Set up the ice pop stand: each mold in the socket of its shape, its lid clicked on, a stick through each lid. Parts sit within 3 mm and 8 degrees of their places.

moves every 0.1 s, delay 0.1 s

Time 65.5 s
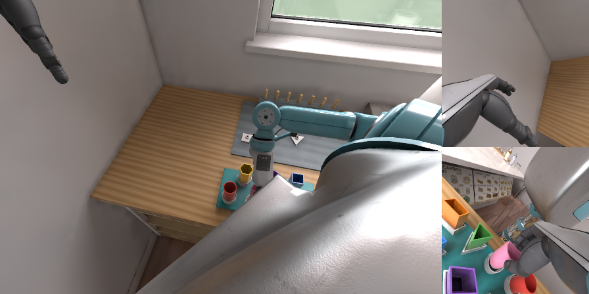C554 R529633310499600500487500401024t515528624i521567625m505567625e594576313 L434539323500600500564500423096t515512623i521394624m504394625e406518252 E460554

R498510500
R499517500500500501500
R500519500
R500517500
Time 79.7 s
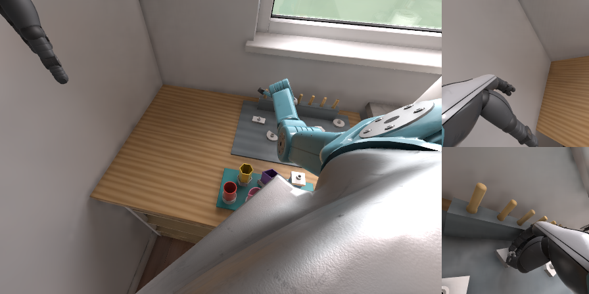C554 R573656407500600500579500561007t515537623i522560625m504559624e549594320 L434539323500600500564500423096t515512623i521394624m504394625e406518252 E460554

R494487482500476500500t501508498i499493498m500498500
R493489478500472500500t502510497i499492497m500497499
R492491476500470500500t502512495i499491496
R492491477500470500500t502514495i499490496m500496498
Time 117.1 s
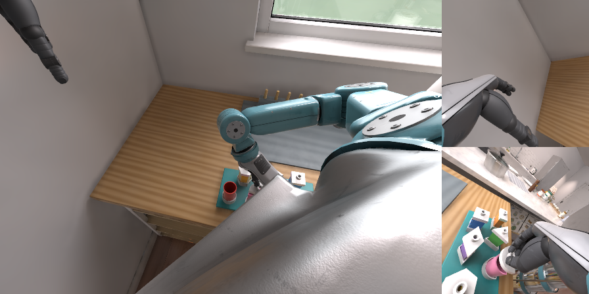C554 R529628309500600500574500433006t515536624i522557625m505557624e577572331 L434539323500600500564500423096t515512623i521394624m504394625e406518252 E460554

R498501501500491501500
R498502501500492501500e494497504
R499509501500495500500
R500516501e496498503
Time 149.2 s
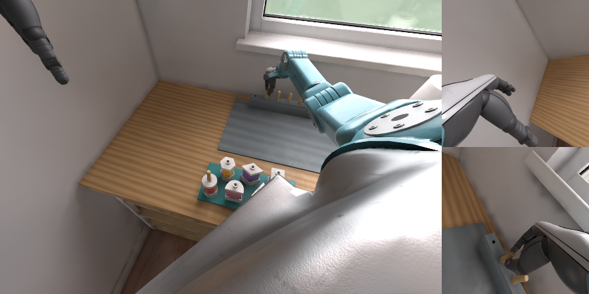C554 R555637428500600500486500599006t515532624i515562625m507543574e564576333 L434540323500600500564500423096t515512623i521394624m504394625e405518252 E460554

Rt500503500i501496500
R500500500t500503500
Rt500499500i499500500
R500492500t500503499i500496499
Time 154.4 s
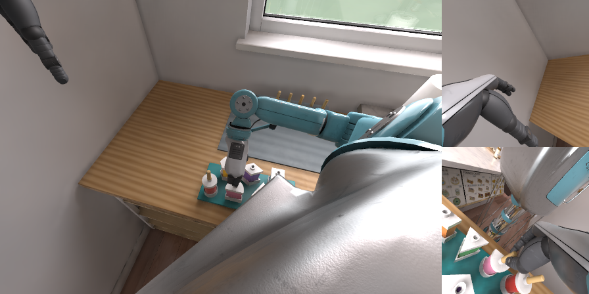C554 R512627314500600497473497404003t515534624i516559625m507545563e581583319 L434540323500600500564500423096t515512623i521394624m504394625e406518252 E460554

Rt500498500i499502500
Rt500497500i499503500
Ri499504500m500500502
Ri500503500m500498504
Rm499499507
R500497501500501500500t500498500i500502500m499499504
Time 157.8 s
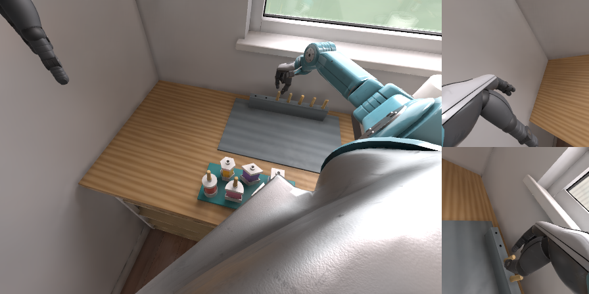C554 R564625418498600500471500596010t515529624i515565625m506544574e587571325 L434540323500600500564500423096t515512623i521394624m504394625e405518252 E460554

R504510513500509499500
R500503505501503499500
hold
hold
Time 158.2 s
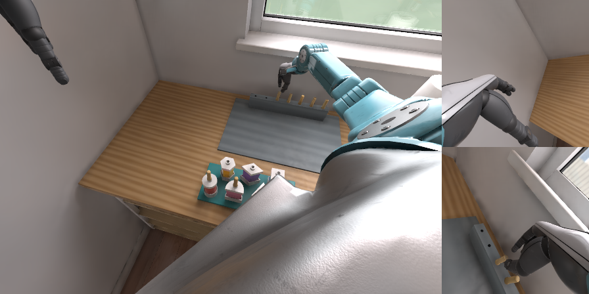C554 R567629424499600500487500599010t515529624i515565625m506544574e579572329 L434540323500600500564500423096t515512623i521394624m504394625e406518252 E460554

R499509500
R499518500t500501500i500497500
R499521500t501504500i501495500
R500517500
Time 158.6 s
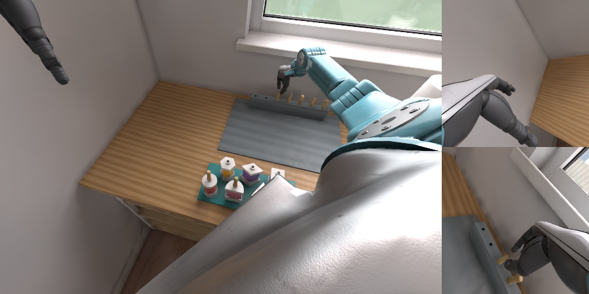C554 R567633424500600500487500599010t515529624i515565625m506544574e577573330 L434540323500600500564500423096t515512623i521394624m504394625e405518252 E460554

R500510499i500495500
Rt500503500i500496500
hold
Rt499503501
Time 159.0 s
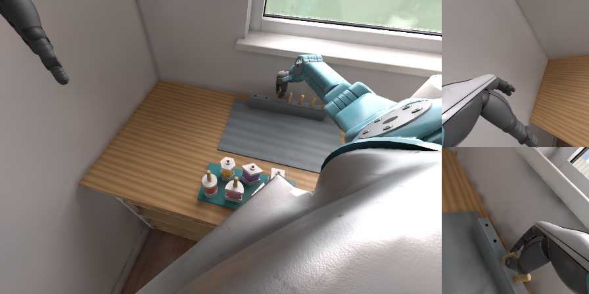C554 R567637424500600500487500599004t515533624i516560626m506544574e575574330 L434540323500600500564500423096t515512623i521394624m504394625e405518252 E460554

R500498500t499500500i501497499
R500484500t500504499i501493498m500500498
R500467501t502508497i502490497m500500497
R501454500t502510497
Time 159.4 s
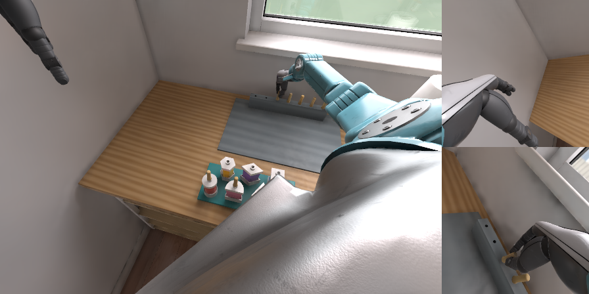C554 R567635424500600500487500599002t515533624i516557625m506544574e577574329 L434540323500600500564500423096t515512623i521394624m504394625e405518252 E460554

R500451497500498500500t502511497i502490497m500500497
R496461485500489500500i501490497m500500497
R492475471499480500500t501510497m500500497
R489487461499474500500m500500497
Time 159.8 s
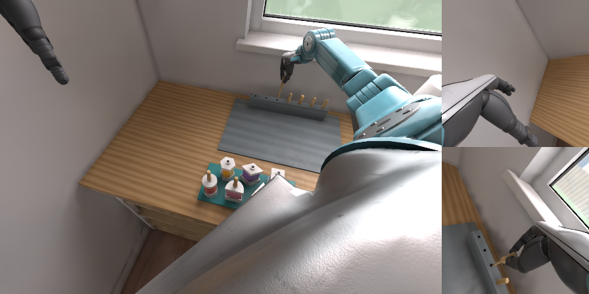C554 R566618423500600501484499599000t515535624i517556625m506544571e586567327 L434540323500600500564500423096t515512623i521394624m504394625e405518252 E460554

R488493458499471501500t501508498i501491497m500500497
R487496456499470501500i501492497m500500497
R487497456499470501500t501506498i501493498m500500497
R488498456499469501500t502506498i501494498m500500497
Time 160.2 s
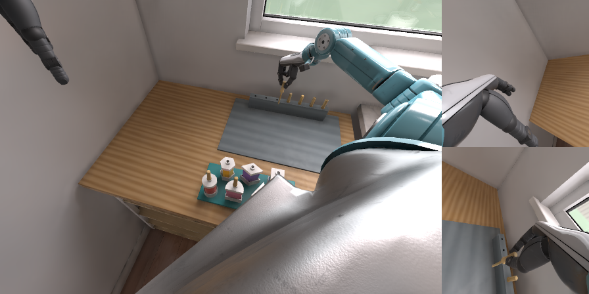C554 R561612404501600501444500583001t515534624i516556626m506544567e599564318 L434540323500600500564500423096t515512623i521394624m504394625e405518252 E460554

R489499456499469501500i501495498
R488499456499470500500t502505498
R488499456499470500500t501507498i501494498
R488498456499470501500t501510497i501491497
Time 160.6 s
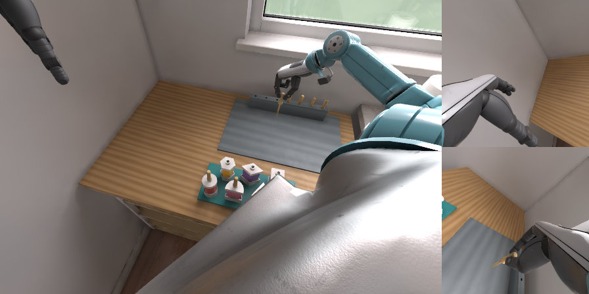C554 R555611386500600500414500550001t516534624i516556625m506544564e603568310 L434540323500600500564500423096t515512623i521394624m504394625e405518252 E460554

R488498456499470501500
R488499456499469501500m500501499
R488499456499469500500
R488498456499470500500
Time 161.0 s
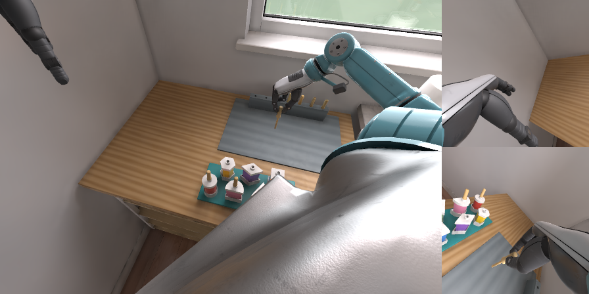C554 R550610367500600500400500508001t516535624i516556625m506545564e604570305 L434540323500600500564500423096t515512623i521394624m504394625e405518252 E460554

R487498456498470501500e504497497
R487499456498470501500e503496499
R488499456499470501500e502497500
R488498456499470501500
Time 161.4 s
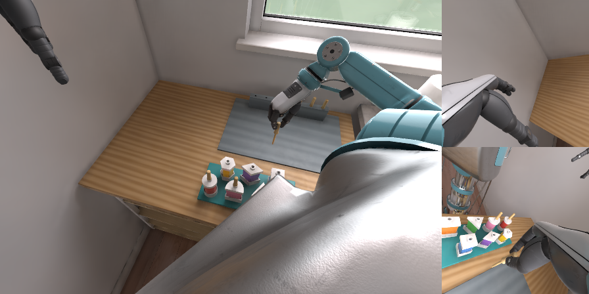C554 R544609348500600499406500465001t516535624i516556625m506545563e606569303 L434540323500600500564500423096t515512623i521394624m504394625e405518252 E460554

R488498456499470501500
R487499457499470501500
R487500457499470501500
R487499457499470501500
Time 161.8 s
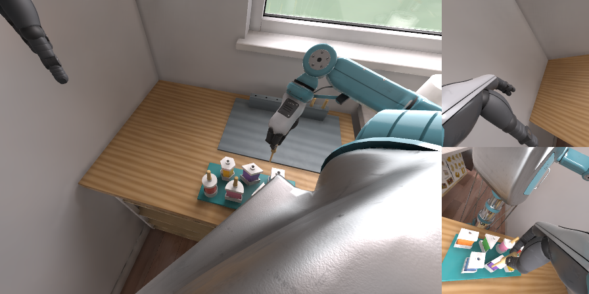C554 R539608329500600499431499428001t516535624i516556625m506545563e606567305 L434539323500600500564500423096t515512623i521394624m504394625e406518252 E460554

R488500458499471501500
R490505466499476501500
R493509475499483501500
R496506487500491501500e495494509
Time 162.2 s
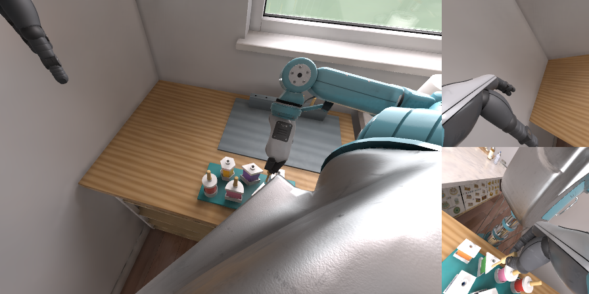C554 R534608312500600499466499406001t516535624i516556625m506545563e604563311 L434539323500600500564500423096t515512623i521394624m504394625e406518252 E460554

R498502496
hold
hold
R499501500498500501500
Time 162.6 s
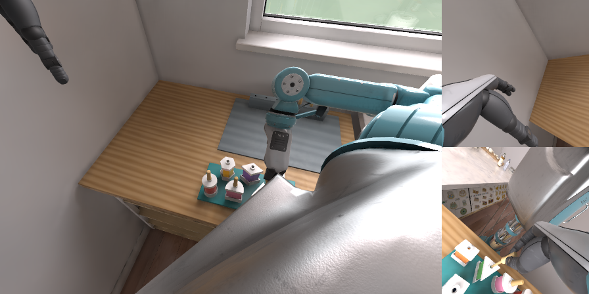C554 R533610309499600499474499404001t516535624i516556625m506545563e603562314 L434540323500600500564500423096t515512623i521394624m504394625e405518252 E460554

R499503500497500502500
R500511501
R500520500
R500528500
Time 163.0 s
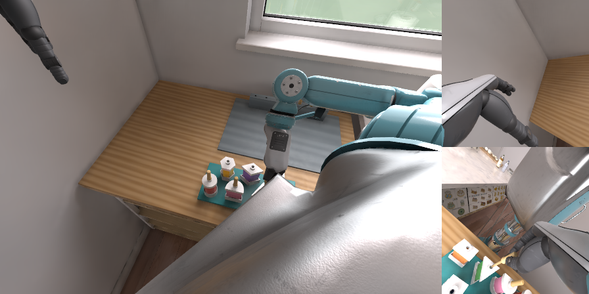C554 R533612309497600496474495404001t516535624i516556625m506545563e603563313 L434540323500600500564500423096t515512623i521394624m504394625e405518252 E460554

R500532500
R500528500
R500521500
R500511500
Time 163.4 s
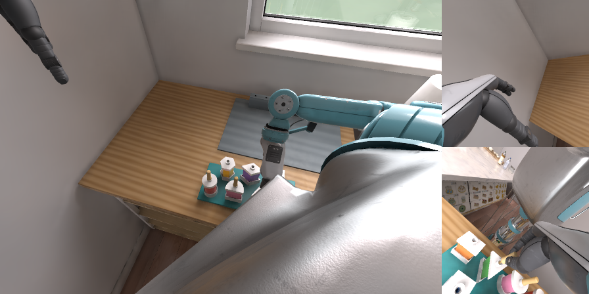C554 R533625309497600496474495404001t516535624i516556625m506545563e602568311 L434540323500600500564500423096t515512623i521394624m504394625e405518252 E460554

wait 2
Rt501507498i501493498
Rt500502499i500498499
Rt500499500i500501500
Rt500499500i500501500
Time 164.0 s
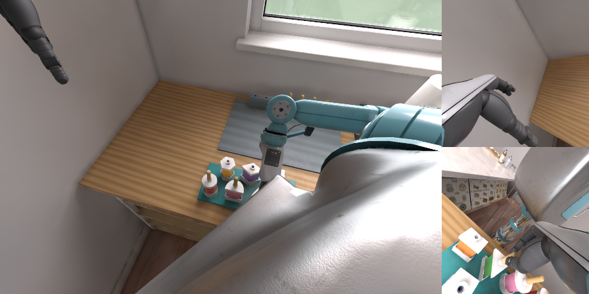C554 R533627309497600496473496404003t515534624i516557625m506545563e601570310 L434540323500600500564500423096t515512623i521394624m504394625e405518252 E460554

Rt500498500i500502500
Rt500498500i499502500
Rt500496500i499504500
Rt500498500i499505500m500500502
Rm500498504
Rm500498507
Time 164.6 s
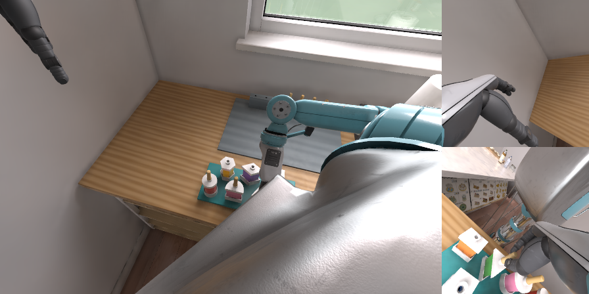C554 R533627309497600496474496404008t515530624i515561626m507545563e601570310 L434540323500600500564500423096t515512623i521394624m504394625e405518252 E460554

R500498501499501500500t500498501i500502500m500499504
R501486504499505500500i500502500
R504473509500510500500m500500502
R508472520500517500500e514486490
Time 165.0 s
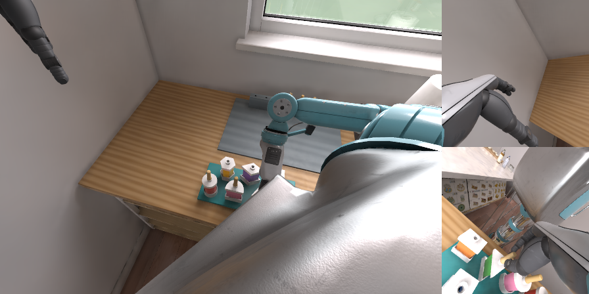C554 R533625310497600495471495405010t515529625i515565626m507544569e602568310 L434540323500600500564500423096t515512623i521394624m504394625e406518252 E460554

R513478532499524500500t500501500
R517489539499528500500i500499500m500500502
R518498542499529499500m500500502
R517503542499529499500m500500502
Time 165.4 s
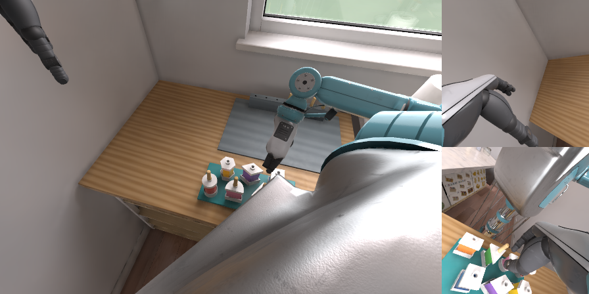C554 R538616322495600496442494419011t515529625i515565626m507543571e607566304 L434540323500600500564500423096t515512623i521394624m504394625e405518252 E460554

R517504542500529499500m500500502
R517505541500529499500
R517505541500528499500
R517505541500528499500
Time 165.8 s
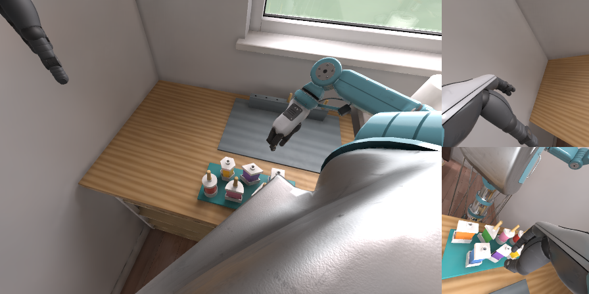C554 R545617339495600497413494450010t515529625i515565626m507543573e608569299 L434540323500600500564500423096t515512623i521394624m504394625e405518252 E460554

R516504541500529499500e499502499
R516504542501529499500e499501501
R517504542501529499500e498501503
R517505542500529499500e497501505
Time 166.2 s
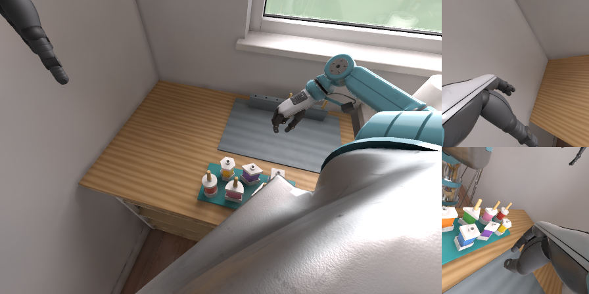C554 R552619355495600498401494485010t515529625i515565626m507543574e607570299 L434540323500600500564500423096t515512623i521394624m504394625e405518252 E460554

R516504542500529499500e497500507
R516504541500528499500e497499508
R516504541500528499500e496498510
R516505541500529499500e495497511
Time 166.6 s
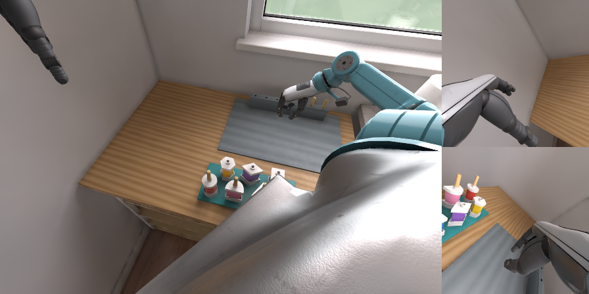C554 R560620375495600499405496532010t515529625i515565626m507543574e606570303 L434540323500600500564500423096t515512623i521394624m504394625e405518252 E460554

R516504542501529499500
R516504542501529498500
R516504542500529498500
R516504542500529499500
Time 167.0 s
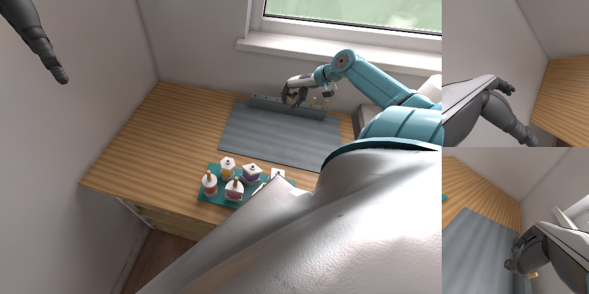C554 R567622392497600500427497569010t515529625i515565626m507543574e603568309 L434540323500600500564500423096t515512623i521394624m504394625e405518252 E460554

R516504542500529499500
R516505541500528498500
R515507540500527498500
R512510533501523498500
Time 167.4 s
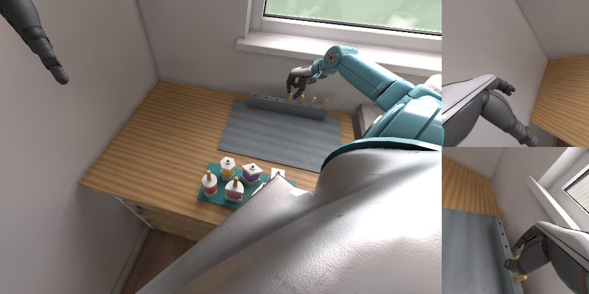C554 R575624410498600500462500593010t515529625i515565626m507543574e597566318 L434540323500600500564500423096t515512623i521394624m504394625e405518252 E460554

R508513524501516498500
R504509513501508498500
R501503505501503499500
hold
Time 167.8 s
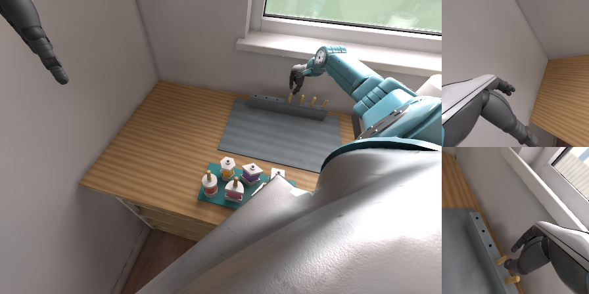C554 R579628420500600500486500599010t515529625i515565626m507543574e587568326 L434540323500600500564500423096t515512623i521394624m504394625e406518252 E460554

hold
R500509500
R500518500t500504500i500497500
R499521500t500506500i500495500
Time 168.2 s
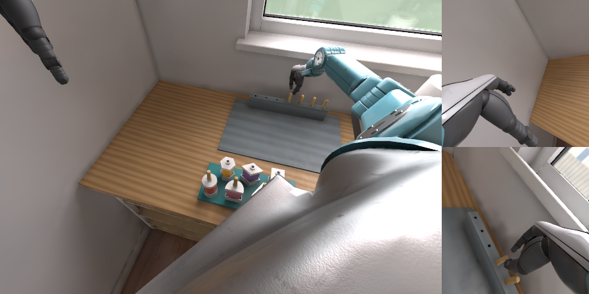C554 R579630420500600501487499599010t515529625i515565626m507543574e587569326 L434540323500600500564500423096t515512623i521394624m504394625e405518252 E460554

R499518500t500506500i500494500
R500510500t500502499i500498499
R500504500t500506498i501494498
Rt501509497i502491497m500500497
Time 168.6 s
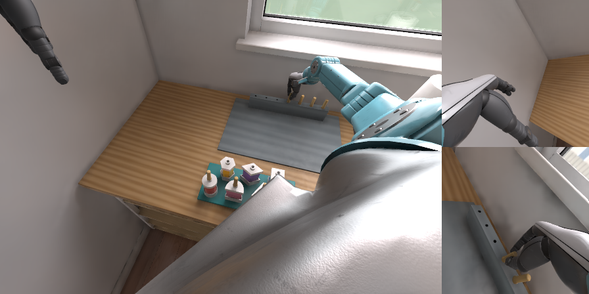C554 R578637420500600501486499599002t515534625i516560626m507543574e583572327 L434540323500600500564500423096t515512623i521394624m504394625e405518252 E460554

Rt501511497i502489497
R500497500m500500497
R500483500i501491497m500500497
R501467500m500500497
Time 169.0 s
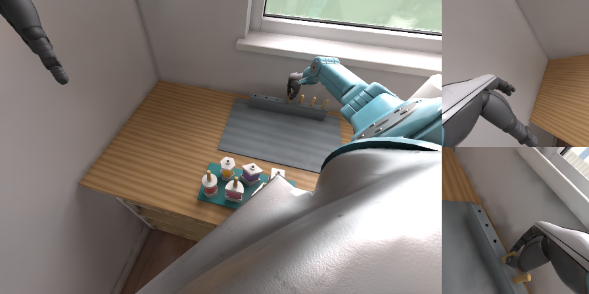C554 R579637420500600501486499599000t515536624i516558625m507543571e583572327 L434540323500600500564500423096t515512623i521394624m504394625e405518252 E460554

R500455500m500500497
R499451497499498500500m500500497
R497461485499491500500e524484488
R494475471499482500500t501510497m500500497e527491479
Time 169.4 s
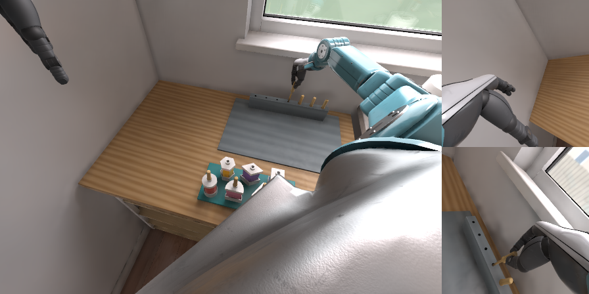C554 R579620420500600501486499599000t515536624i516558625m507543567e591564325 L434540323500600500564500423096t515512623i521394624m504394625e405518252 E460554

R491487459499475501500e527499472
R490492453499472501500e522508469
R491496451499471500500m500501498e517513469
R491497451500470500500
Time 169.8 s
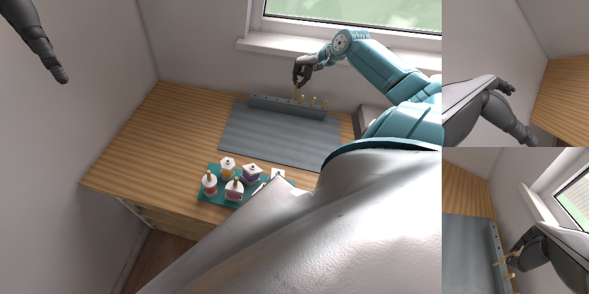C554 R575612404500600500455500589000t515536624i516558625m507543565e602564314 L434540323500600500564500423096t515512623i521394624m504394625e405518252 E460554

R491498451499469501500
R491498451499470501500
R490498451499470501500
R490499451499470501500
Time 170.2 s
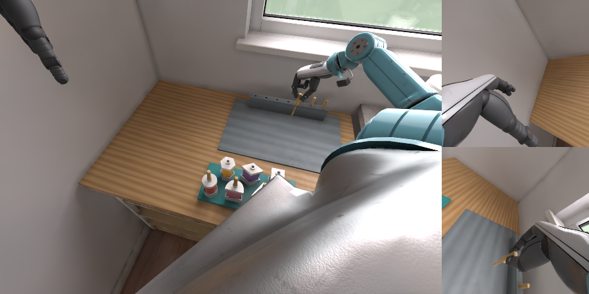C554 R571610384500600501421500561000t515536624i516558625m507545563e606569302 L434540323500600500564500423096t515512623i521394624m504394625e405518252 E460554

R490499451499470501500
R490499451499470500500
R490499451499470500500
R490499451499470501500
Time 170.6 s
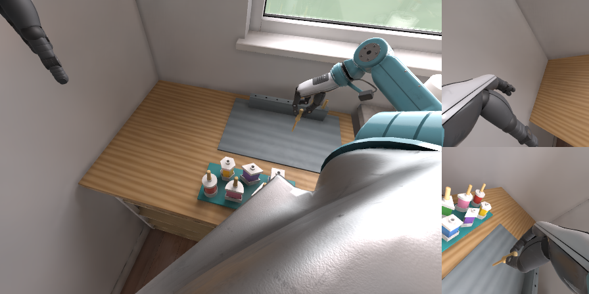C554 R566609363500600501402500522000t515536624i516558625m507545563e608572294 L434540323500600500564500423096t515512623i521394624m504394625e405518252 E460554

R490498451498470501500
R490498451499470501500e505497488
R490499451499469501500e508491488
R490499451499470501500e507491489
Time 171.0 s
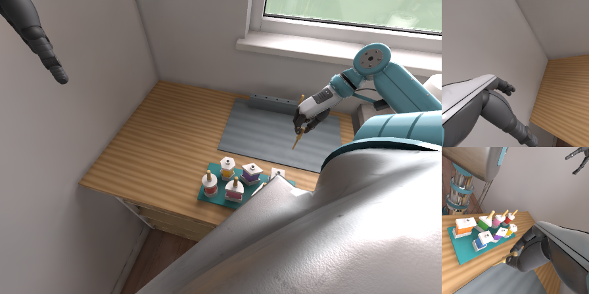C554 R562608342500600500402500478000t515536624i516558625m507545563e610572287 L434540323500600500564500423096t515512623i521394624m504394625e406518252 E460554

R490498451499470501500e505494490
R489499451499470501500
R489500451499470501500
R490501453499471501500
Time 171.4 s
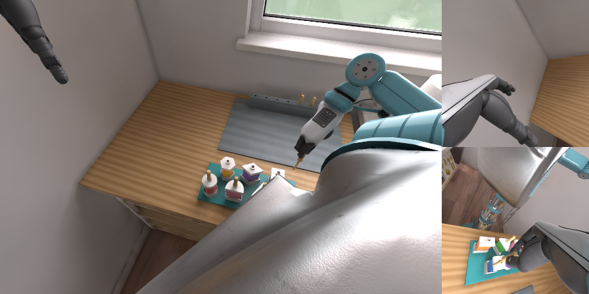C554 R557607321500600500421500438000t515536624i516558625m507545563e613569282 L434539323500600500564500423096t515512623i521394624m504394625e405518252 E460554

R492505461498476501500
R494508471499482501500
R496507483499490501500
hold
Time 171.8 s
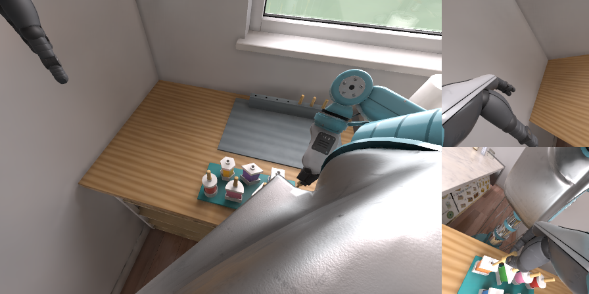C554 R554609305499600499448499415000t515536624i516558625m507545563e613569280 L434539323500600500564500423096t515512623i521394624m504394625e406518252 E460554

hold
hold
hold
R500501501
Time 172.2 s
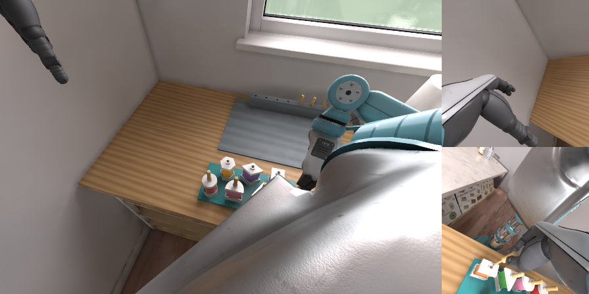C554 R553610303499600498450498413000t515536624i516558625m507545563e613569280 L434539323500600500564500423096t515512623i521394624m504394625e406518252 E460554

R499504501501500500500
R499512501
R499520500
R500528500
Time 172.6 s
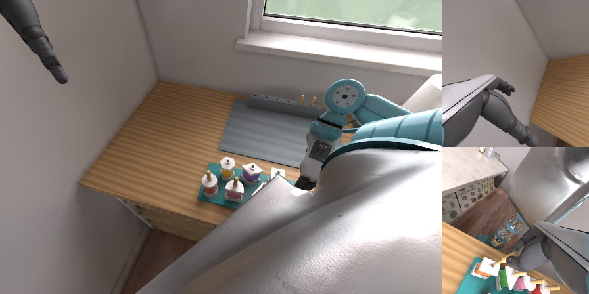C554 R553614303499600499450499413000t515536624i516558625m507545563e613569280 L434539323500600500564500423096t515512623i521394624m504394625e406518252 E460554

R500532500
R500528500
R500521500
R500511500t502510497
